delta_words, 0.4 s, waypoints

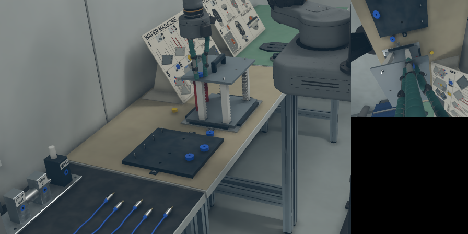R 11 662 1633, 0 100 1, -100 0 -4, 25. Base. Camera 841, -5 45 89, 99 10 0

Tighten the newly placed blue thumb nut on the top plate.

R right 0 cw 31 close 25 B500500500
